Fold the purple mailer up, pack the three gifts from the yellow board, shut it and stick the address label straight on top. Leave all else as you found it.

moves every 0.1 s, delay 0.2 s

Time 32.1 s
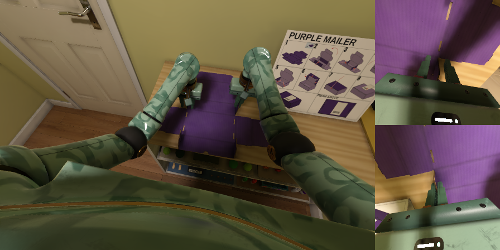C562 R555635347499600493402500518002e562587279 L500636348500600502402500518034e459598289

R500497498508500499500
R500495495515500497500e509526473
R500495493519500496500
R499496492520500497500
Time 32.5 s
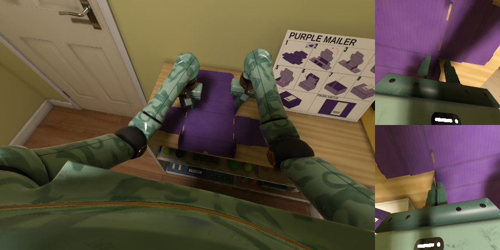C562 R555634346500600500402500518002e562589276 L500636348500600502402500518034e459598289

R499496493520500497500
R499497493520500496500
R498498493521500496500
R498498492521500497500
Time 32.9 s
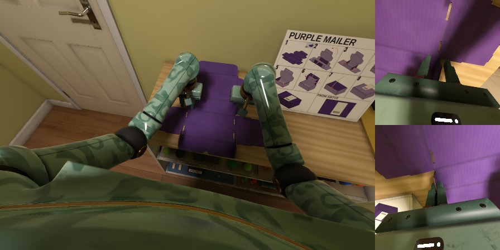C562 R555632343505596528402500518003e567600263 L500636348501600502402500518034e459598289

R499498492521500497500
R499499492521500496500
R499500492521500496500
R498500492519499496500
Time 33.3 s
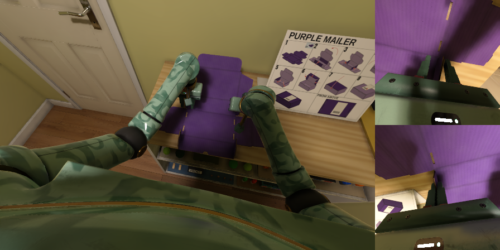C562 R554631340510584554402500519003e574606249 L500636348501600502402500518034e459598289

R499500495513499498500
hold
hold
hold
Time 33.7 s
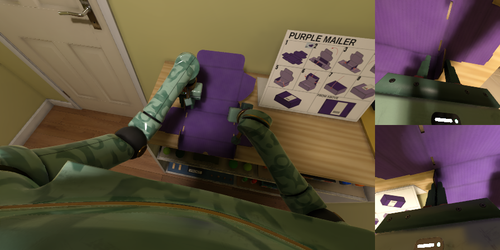C562 R554631338513570570402500518002e580608237 L500636348500600502402500518034e459598289

hold
L500500500500500500466
hold
hold
hold
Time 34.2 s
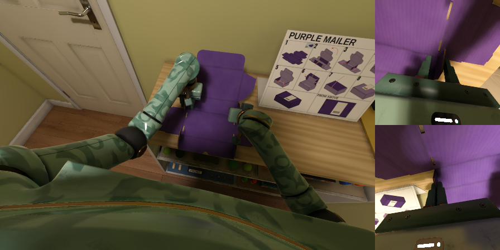C562 R554631338513570570402500518002e580608237 L500636348501600502402500518017e459598289

R499500500501500500532
hold
hold
hold
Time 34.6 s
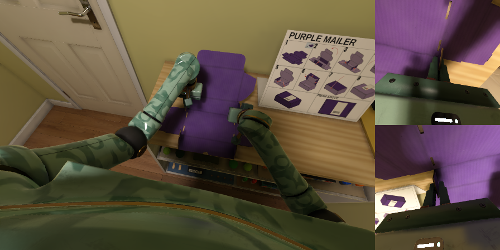C562 R554631338513570571402500518026e580608237 L500636348500600501402500519003e459597289

R498498488e504500492
R495495468e504503476
R493494455503500499500e506504461
R493496456510500498500e510501455 L500499499
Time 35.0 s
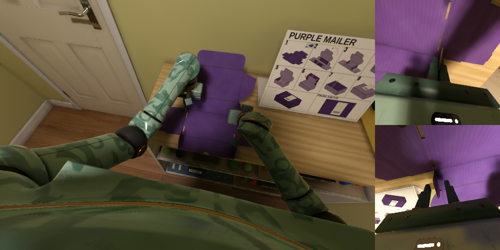C562 R553631334513569571402500518034e581608235 L500636348500600501402500519003e460597289

R494498460516500497500e513497452
R494500463519500496500e513493453
R494502464520501496500e510491456
R493506464520500496500e507490459
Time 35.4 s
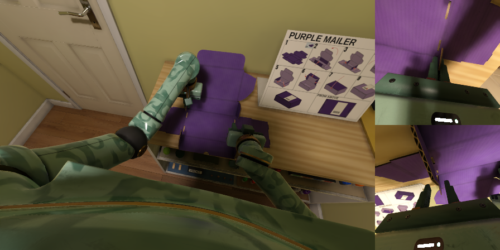C562 R550629317515557581402500518034e585608218 L500636348500600501402500518003e460597289

R493511465520500496500e503491464
R494515467520500496500e499493471
R494514475517499497500
R496510488
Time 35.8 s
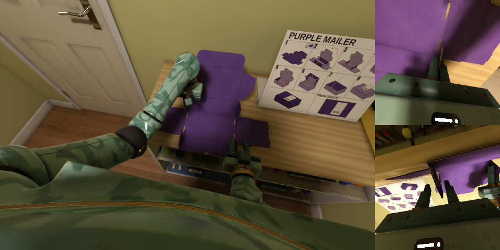C562 R548632302518532593402500519034e587605201 L500636348500600501402500518003e460597289

R499505499
hold
hold
R500500499500500500466
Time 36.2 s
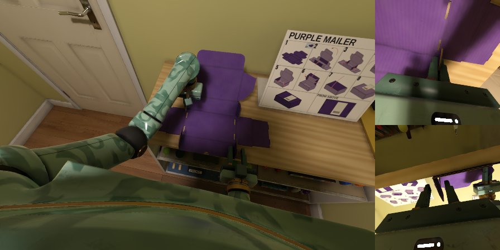C562 R546636298518521596402500518034e587604197 L500636348500600501402500518003e460597289

hold
hold
R500500500
hold
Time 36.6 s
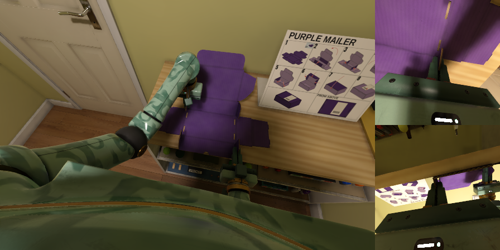C562 R546636298518521596402500518003e587604197 L500636348500600501402500518003e460597289

hold
Re506500508
R499500501e516499521
Re523497531
Re523496536
Re521495537
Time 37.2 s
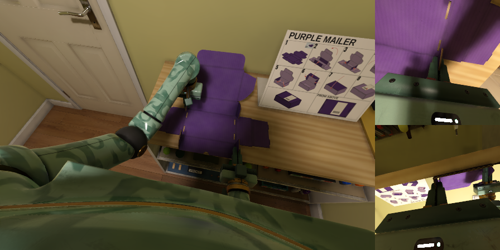C562 R546636298518521596402501518002e590604201 L500636348500600501402500518003e460597289

Re519494538
Re515493538
Re512493537
R499500501e509492537
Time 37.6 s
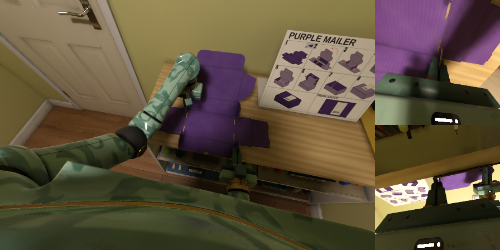C562 R546636298518521596402501518002e598602215 L500636348500600501402500518003e460597289

R499499501499500501500e508491536
R500498503492500502500e509490525 L500500499504499499500
R501496505485500503500 L500500498508499498500
R501495506482500504500 L500500497510500498500
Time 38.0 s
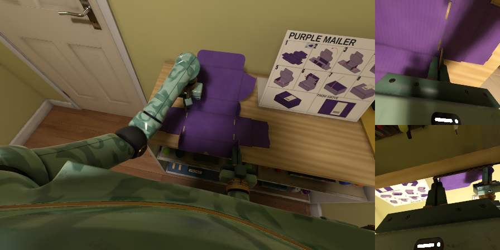C562 R546636298518522596402500518002e602599229 L500636348500600501402500518003e460597289

R500495506481500504500 L499500497509500498500
R500495507481500504500e507493511 L499500498509500498500
R500496507481500504500e505493513 L500500498509500498500
R501496507480500503500e503494513 L500500497509501497500
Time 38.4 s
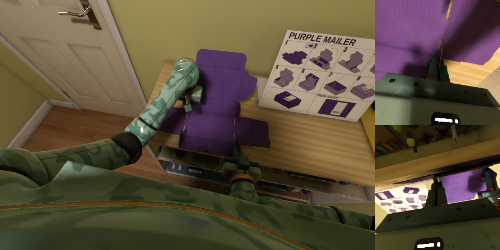C562 R547635299516545588402500518002e606595233 L500636348502599514402499517003e455601285

R501496507481500503500e500495513 L500499497509501497500
R500497508481501504500e499496515 L500500497509501498500
R500497508480501504500 L500500497509500498500
R500498508480501504500 L500500497509500498500
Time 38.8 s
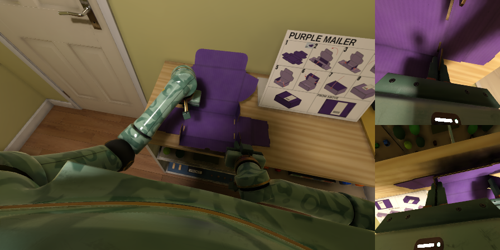C562 R548633302513568572402501517003e608592238 L499636347504596527402500518003e449604281

R500498508481500503500 L500500496509501498500
R500499509481500503500 L500500496509501498500
R500499509481501503500e495492523 L501501496509501498500
R500499509481501504500e495491524 L501501497509501498500
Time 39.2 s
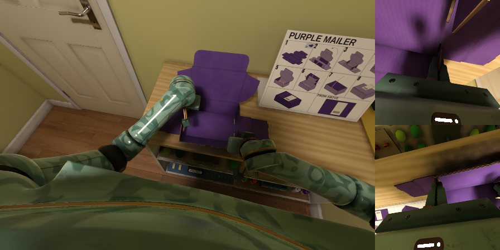C562 R548633305509586550401500517003e607590245 L499637346506592540401499517003e443606278

R500500508482501504500e494491523 L501500497509501498500
R499501508482501504500 L501501496509501498500
R499500508481501503500e493487526 L501500496509501498500
R499501508481501503500e492486526 L501501496509502498500
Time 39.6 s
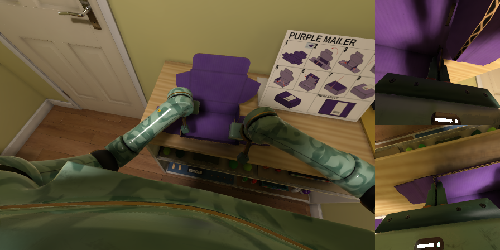C562 R549633307505597524401500517002e606587254 L499637345508585552401499517003e438608275

R500502508481501504500 L501501496509502498500
R500502508481501504500 L501501496509501498500
R499503507481501503500 L501501496509501498500
R499504507481500503500 L501501497509501498500
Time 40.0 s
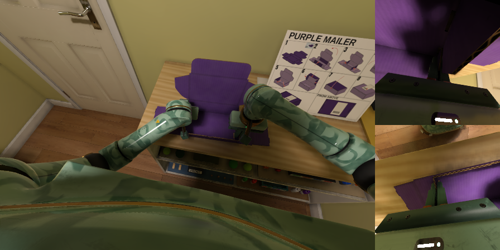C562 R549634310500600496402500517002e603582264 L499638345510577563401499517003e432608272

R499504506483500503500 L502501497508502498500
R499502505490501502500 L502500497505501498500
R498501502
R498501501499501501500
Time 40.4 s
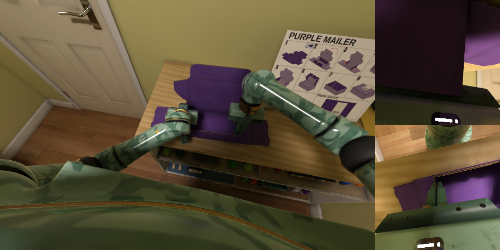C562 R550635313495595469401501517003e597578273 L498638344511570571401499517003e429608270

hold
hold
L501502499505502498500
R498501501499501501532 L500504499507502498500e487498501
L500504499507502498500
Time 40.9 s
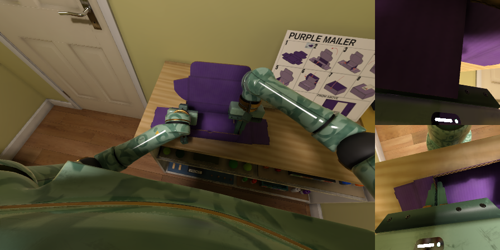C562 R550635313495594467401500517003e596578274 L498638344511569572401499516003e429609270

L500505499
R499499500500501500500
R500496499501501500500
R500481497506500499500 L498505500
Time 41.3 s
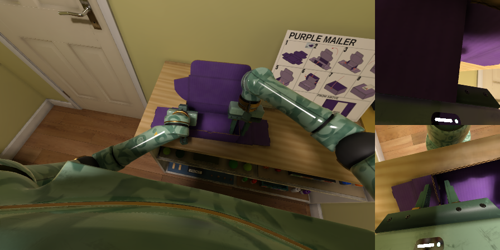C562 R549636313494594466402500517035e595578274 L498638344513567573402500517003e427608271

R503466495511500498500
R515465496513500497500e527486488
R528475500513500497466
R539488503513500498500
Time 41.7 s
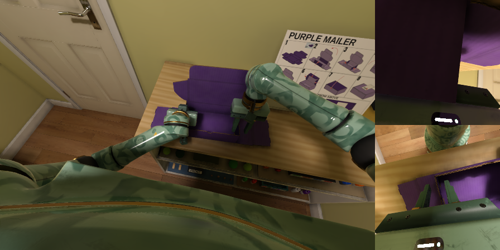C562 R550626312496597477402500518035e601575273 L498638344514567573402500518003e427608271

R544497506513500498500
R545506509513500497500
R542513512514500497500
R540519514514500497500
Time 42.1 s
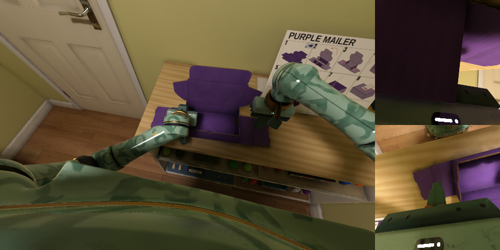C562 R566622314499600496402500518000e612572263 L498638344514567573402500518003e427608271

R538521515514500497500
R536521515513500498500
R532519513512500498500
R522513509509500498500
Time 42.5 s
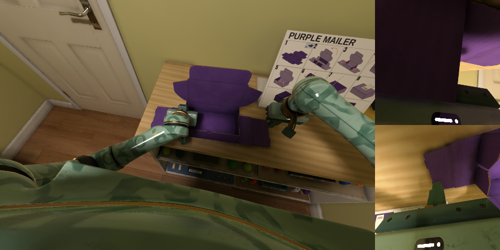C562 R583630319503599515402500518000e618576250 L498638344514567573402500518003e427608271

R511507505505500499500
hold
R500501501
hold
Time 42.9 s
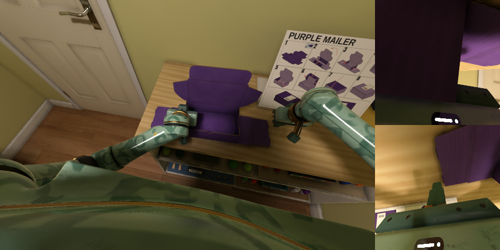C562 R591635322505597525402500518000e619577244 L498638344514567573402500518003e427608271

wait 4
R499500500
hold
hold
hold
Re495510497
R499499500e487521493
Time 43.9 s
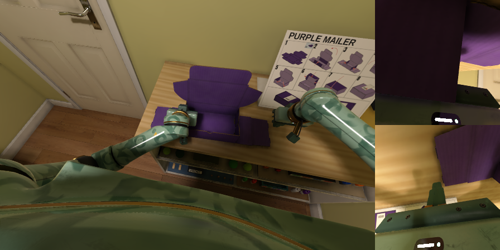C562 R591635323505597525402500518000e619578244 L498638344514567573402500518003e427608271

Re480528492
Re476530492
R500501500e472531493
Re468530494
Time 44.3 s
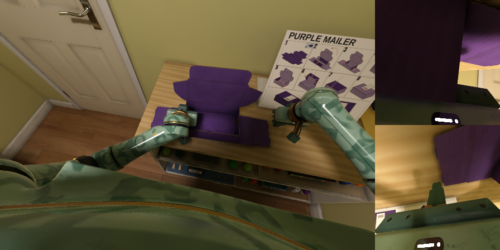C562 R590635323504597525402500517000e615584242 L498638344514567573402500518003e427608271

Re465528496
R500500500e461527498
Re458525500
Re459521502
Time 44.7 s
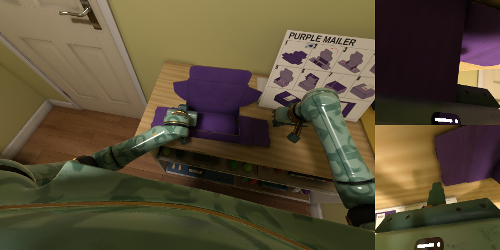C562 R590635323504597525402499517000e602597240 L498638344514567573402500518003e427608271

R499500500
Re489504501
hold
hold
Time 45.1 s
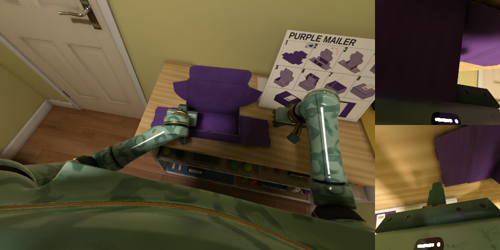C562 R591635322504597525402500518000e588605240 L498638344514567573402500518003e427608271

hold
R499509501
R498518501500498500500
R497518501
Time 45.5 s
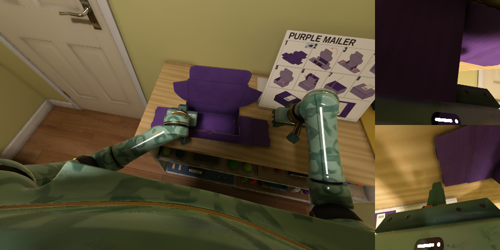C562 R590635323505597525402500518000e587605240 L498638344514567573402500518003e427608271

R498512501
R498507500
R498505500
R494502501
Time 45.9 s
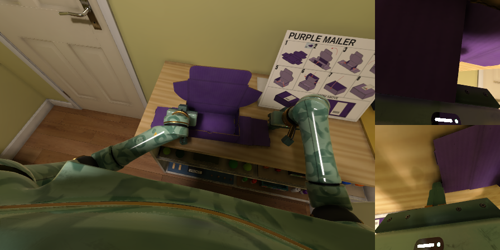C562 R590642323504597525401500516000e587605239 L498638344514567573402500518003e427608271

R489501502
R487502502
R485501503
R486500502
